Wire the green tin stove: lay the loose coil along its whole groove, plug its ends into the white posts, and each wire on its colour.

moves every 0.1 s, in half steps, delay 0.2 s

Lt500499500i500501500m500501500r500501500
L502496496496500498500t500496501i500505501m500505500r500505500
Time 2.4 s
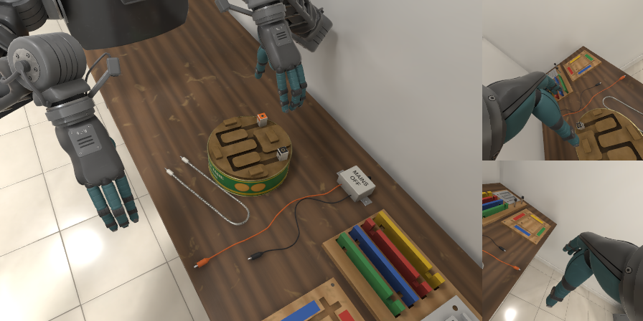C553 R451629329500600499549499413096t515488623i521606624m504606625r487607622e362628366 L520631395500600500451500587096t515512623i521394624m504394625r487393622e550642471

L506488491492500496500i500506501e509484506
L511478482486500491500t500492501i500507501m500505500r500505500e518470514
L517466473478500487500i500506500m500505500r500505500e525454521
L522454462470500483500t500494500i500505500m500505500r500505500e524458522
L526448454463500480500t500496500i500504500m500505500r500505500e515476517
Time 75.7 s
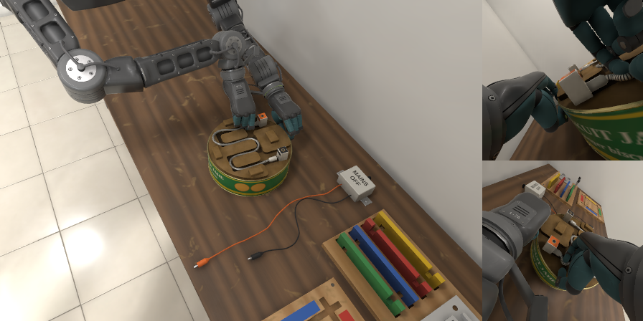C553 R506690427496600508536509407006t517533606i517565609m506543574r490540566e414637409 L540698417526582450463557573000t517460606i520448607m507456568r490459560e489675545

R493504520i502490497
Ri502491497
Ri502490497
Ri501493497
hold
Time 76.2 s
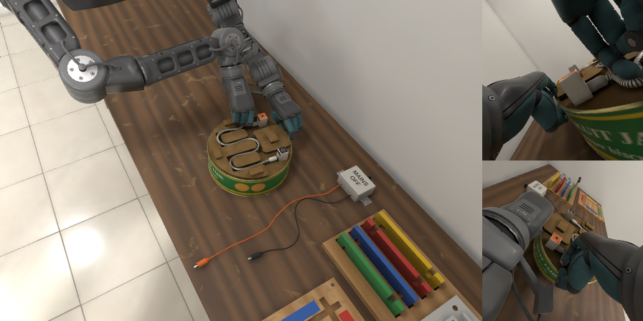C553 R505690430496600509536509407003t517533606i519560607m506543574r490540566e415637409 L540698417526582450463557573000t517460605i520448607m507456568r490459560e489675545

Li500502499
Ri500499500
Ri499500501
Ri499501501
R501500504i499502501
R502502506i499503501
R503502508i499503501
R502502506i499503502
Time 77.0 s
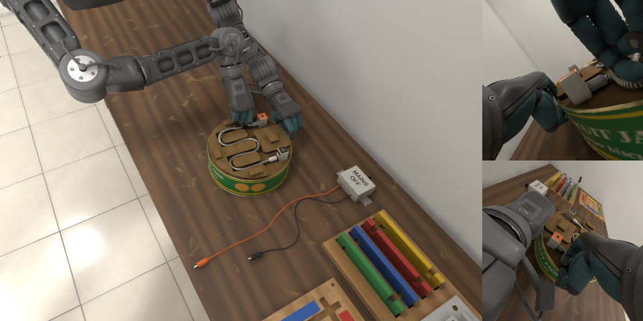C553 R505690431496600509536510407002t517533606i519558607m506543574r490540566e415637410 L540698417526583450462556573000t517460605i520448608m507456568r490459560e489675545

R501502504
hold
Ri499502501
Lt501498500
hold
Ri499502502
R500502500
R499502498
R499498496
R498492491
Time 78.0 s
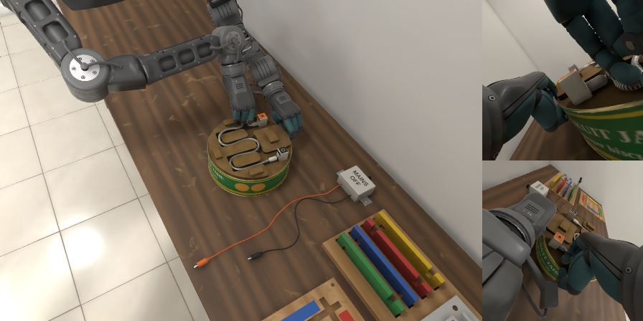C553 R505690432496600509536509407004t517533606i518561608m506543574r490540566e416637410 L540698417526583450462556573000t517460606i520448608m507456568r490459560e489675545

R497484485
R493474480i500501500
R488468477i500499499
R485468473
R488474477
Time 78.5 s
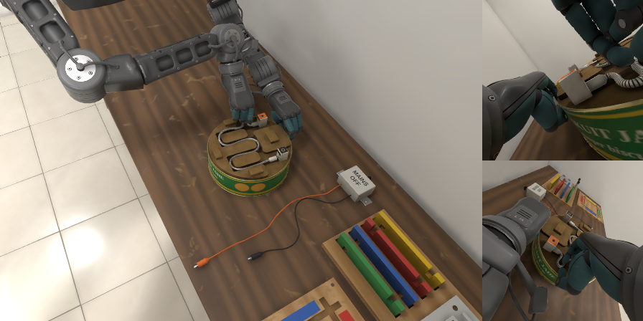C553 R504686429496600509536510407005t517533606i518562609m506543574r490540566e414636408 L540698417526583450462556574000t517460606i520448608m507456568r490459560e489675545

R492484486 Lt500499499
R496494495
hold
hold
R500500497500490500500t500504500i501494500
R499500496499476498500
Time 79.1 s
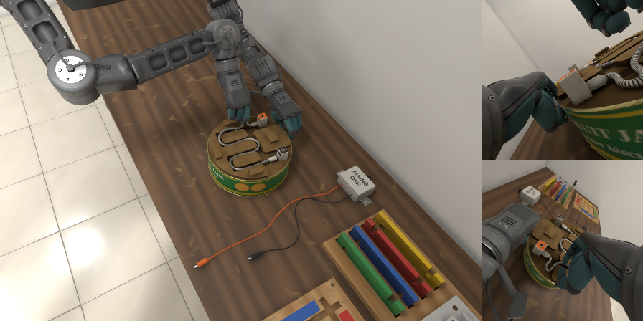C553 R502681425496600509536510407004t517533606i518561608m506543574r490540566e412635405 L540698417526583450462556574000t517460606i520448608m507456568r490459560e489675545

R498502491499458498500i501494499e471486471
R500502490499442496500t500502500i501494499e460482462
R501500487499432496500e452480458
R499502488499428496500t500502500e449484461
R499502488498426494500t500503500e449484465
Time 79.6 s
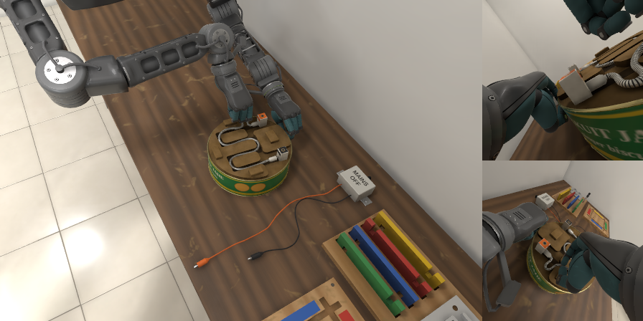C553 R502682423495600507560508420000t517537607i519554608m506543574r490540566e407632400 L540698417526583450462556573000t517460606i520448608m507456568r490459560e489675545

R501502487500424493500t500504500e452482468
R499500486501424494500t500502500
R499500486499426496500t500502498i500497498m500500499r500500499
R499502486498428494500i500496498m500500497r500501498
R499502488498430494500r500500497
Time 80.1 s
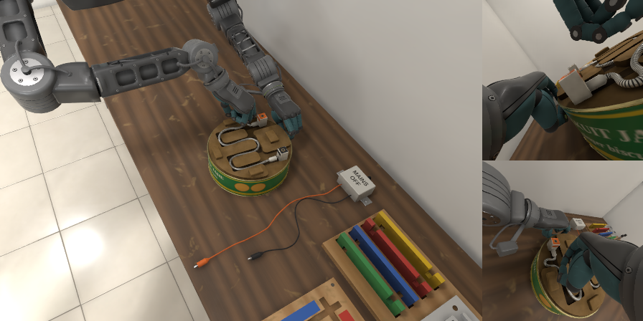C553 R502682420496600502598504480000t517540607i519552608m506543574r490540566e394627391 L540698417526583450462557573000t517460606i520448608m507456568r490459560e489675545

R499502488499444496500m500500497r500500497
R500500493500460497500m500500497r500500497
R500500497500478497500r500501498
R499500498500490500500m500501498
hold
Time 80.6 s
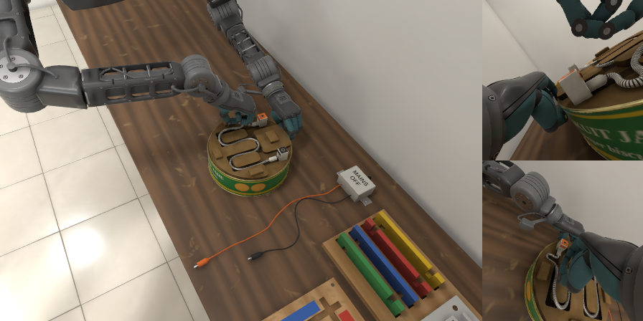C553 R502682417499600500596501528000t517539606i519551607m506543569r490540561e392625389 L540698417526583450462556573000t517460606i520448608m507456568r490459560e489675545

Ri501499499
hold
Ri500499499
R500502500
R501510502i500498499
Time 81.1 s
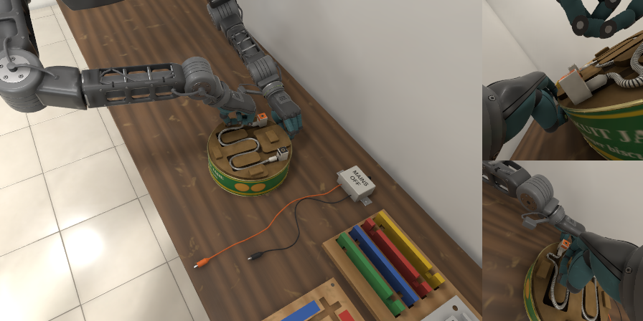C553 R502682417499600500595501530000t517540606i520551607m506544568r490541561e392625389 L540698417526583450462556573000t517460606i520448608m507456568r490459560e489675545

R501518502499500498500
R502528503e505506504
R502532503
R500526500
R494520499
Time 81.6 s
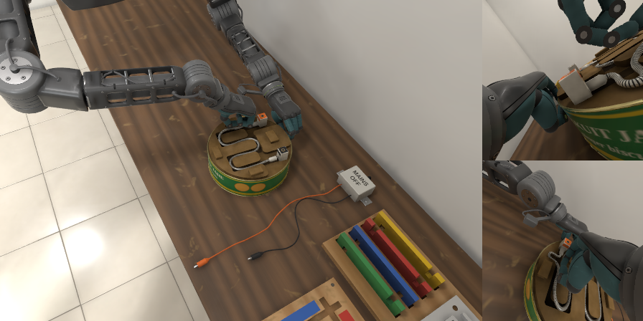C553 R502687417500600500595501530000t517540606i520551607m506544568r490541561e393626390 L540698417526583450462556574000t517460606i520448608m507456568r490459560e489675545

R489510496t501504498i501496498
R485504493t501506497i501494497m500500498r500501498
R481502491m500500497r500501497
R480502493
R480502493m500500497r500501497
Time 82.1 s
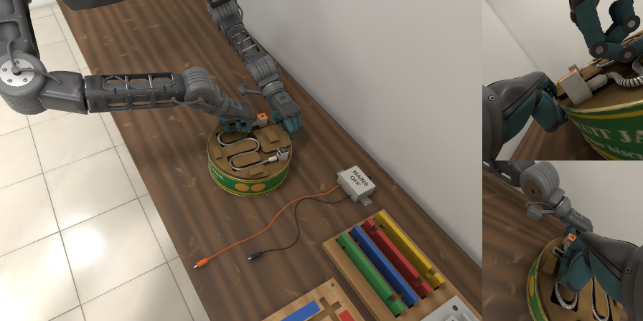C553 R501690417500600500595500530000t517540606i520551607m506544568r490541560e392627390 L540698417526583450463556574000t517460606i520448608m507456568r490459560e489675545

R481502491m500501498
R481502491m500501498
R480502493
R480502493
R484502492
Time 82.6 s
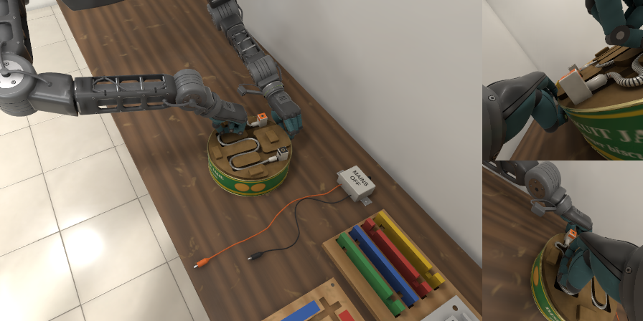C553 R496689415500600499595500530000t517540606i520550607m506545563r490543556e386627388 L540698417526583450463556574000t517460606i520448608m507456568r490459560e489675545

R486502491
R487502492
R487502492
R488502491
hold
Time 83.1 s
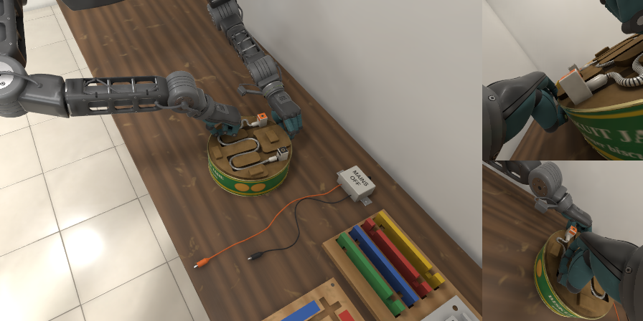C553 R492689413500600499595500530000t517540606i520550607m506545563r490543556e382627387 L540698417526583450463556574000t517460606i520448608m507456568r490459560e489675545

R496504495
hold
hold
R499498498
R500492497
R507480500
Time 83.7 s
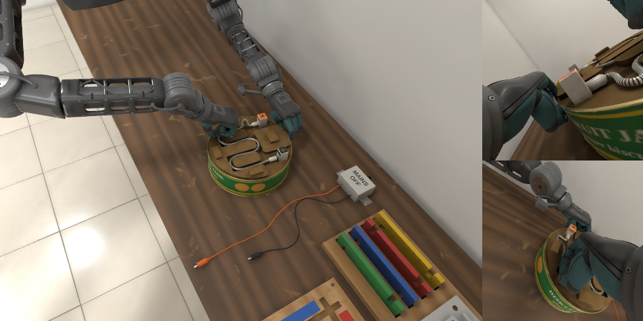C553 R491689412500600500595500530000t517540606i520550607m506545563r490543556e381627387 L540698417526583450462556574000t517460606i520448608m507456568r490459560e489675545

R517470503t501506497
R528468504
R532470503
R524480502e523484501
R512490503e513490501
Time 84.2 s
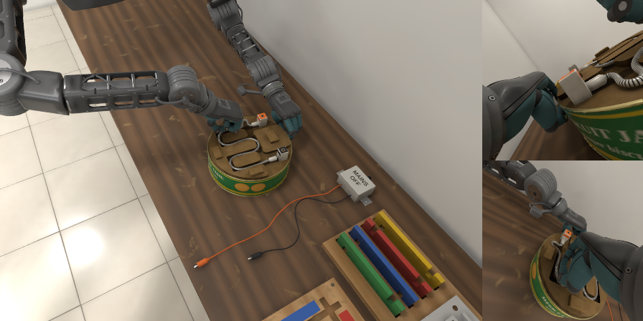C553 R495684412500600500595500530000t517540606i520550607m506545563r490543556e384625387 L540698417526583450462556573000t517460606i520448608m507456568r490459560e489675545

Rt501504498i500496498m500500499r500501499
R500498500t501502499i500499499m500500501r499500500
Rt501501499m500499503r500499502
Rm500499504r500498503
R500500500499502498500t500501499i500499499r500499503
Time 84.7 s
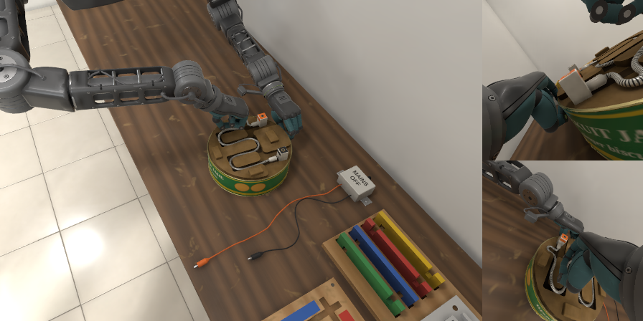C553 R497682413500600500595500530000t517540606i520551607m506545563r490543556e387623387 L540698417526583450462556573000t517460606i520448608m507456568r490459560e489675545

R504502502500514500500t500499500i500502500m500500503r500499503
R508504507500530503500t500496500i499507501m500500506r500499505
R512504513501552504500t500493501i499510501m500498505r500499507
R516504518501570504500t500494500m500500506
R518506521504582505500i499504500
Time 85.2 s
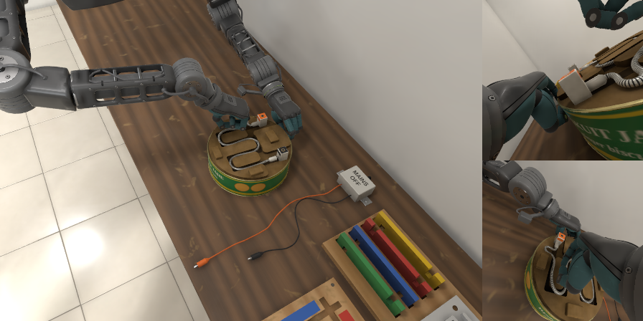C553 R499682414498600500599502510000t517536606i519557608m506543571r490541563e389624388 L540698417526583450462556573000t517460606i520448608m507456568r490459560e489675545

R519506523504586505500t500499500
R520506520501588504500e559524536
R520506520501586504500e568520542
R520506520502586506500t500501500e571520549
R517508520502584506500e572520557
